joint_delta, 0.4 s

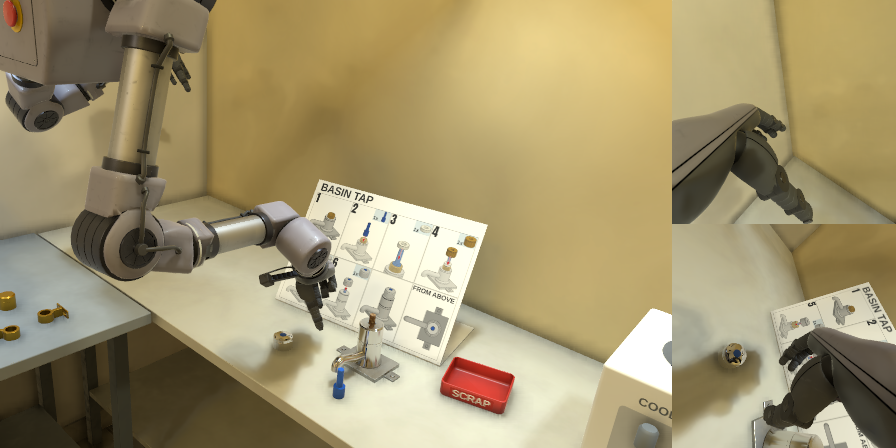R joints -23 5 110 26 -51 -63, 341 -253 89, 24 -20 -95, 64 77 0, 61, tips 15 9 124, 24 85 126, 5 85 125, -11 40 66, -27 38 59. L joints 10 33 118 6 -84 76, 536 447 427, 46 -18 -87, -52 -85 -10, 96, tips 15 12 123, 26 -105 124, 5 -106 125, -16 -106 122, -40 -102 103. Torso joints 617. Base. Camera -436 -921 671, 72 59 -36, 66 -75 8

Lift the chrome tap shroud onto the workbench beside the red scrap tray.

R538617492499513680501t500500500i500500500m500500500r500500500l500500500 L499501500500500500500 B500500500
